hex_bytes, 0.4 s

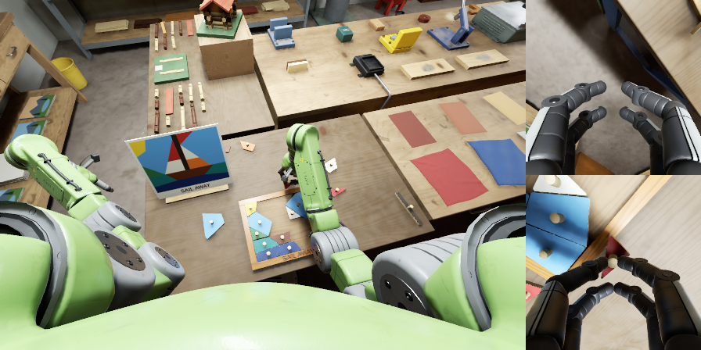R 115 707 363, 0 100 1, -85 -1 52, 9, tips 18 -13 147, 18 12 147, -18 8 144, -18 -7 145. L -587 672 287, 0 100 0, 87 0 -49, 17, tips 18 17 146, 18 -16 146, -18 -16 146, -18 16 146. Base. Head 0 62. Camera 782, 0 88 47, 100 0 0

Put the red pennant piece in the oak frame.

9F173F83E802800764FFF8008008008008008008008008008008008007FC8047FE800800800DCC800800800800800800800800800800800800800800800800800
